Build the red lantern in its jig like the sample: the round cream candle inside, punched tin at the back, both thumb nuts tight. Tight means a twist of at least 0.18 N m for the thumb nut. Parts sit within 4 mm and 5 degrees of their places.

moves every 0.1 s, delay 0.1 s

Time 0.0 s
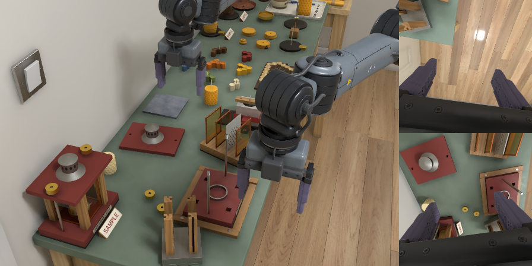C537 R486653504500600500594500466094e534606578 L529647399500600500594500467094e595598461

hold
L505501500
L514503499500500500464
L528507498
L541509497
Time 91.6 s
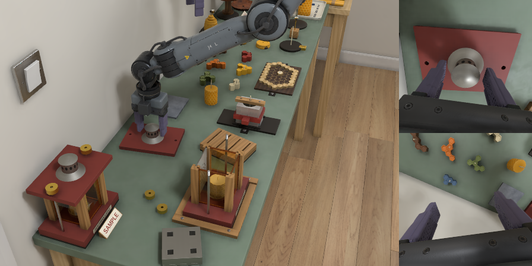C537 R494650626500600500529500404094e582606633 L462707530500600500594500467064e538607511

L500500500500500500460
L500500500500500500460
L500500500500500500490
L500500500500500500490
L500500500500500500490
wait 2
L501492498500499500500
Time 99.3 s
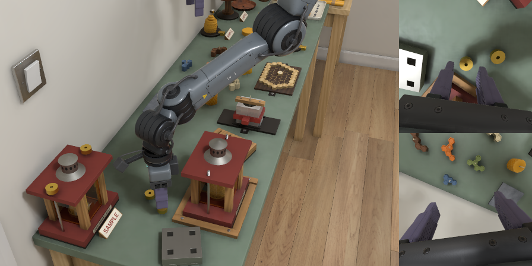C537 R494650626500600500529500404094e582606633 L473706456500600500482500598040e541608495

L500502500500500500500
hold
hold
L501503501
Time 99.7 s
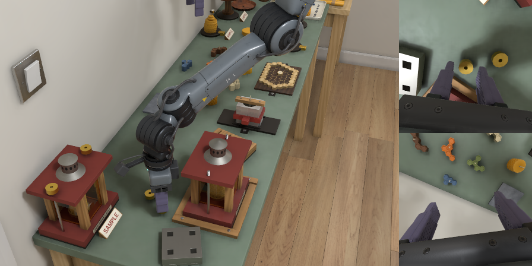C537 R494650626500600500529500404094e582606633 L473707456500600500482500598040e541608495

L501507501
L500510501
L499510500
L500509500
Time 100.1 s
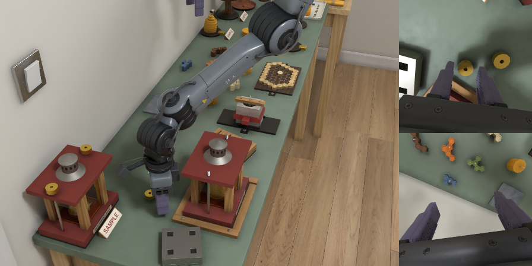C537 R494650626500600500529500404094e582606633 L473710456500600500482500598040e539607493

L500508500500500500477
L500505500
L500503500
hold
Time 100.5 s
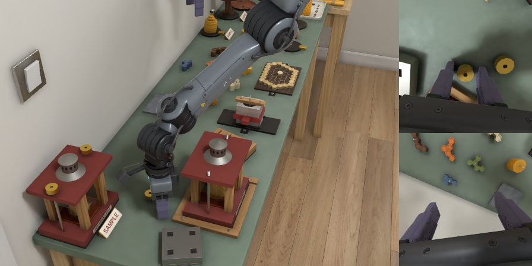C537 R494650626500600500529500404094e582606633 L473713456500600500482500598040e537606492

hold
hold
hold
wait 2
L500490500
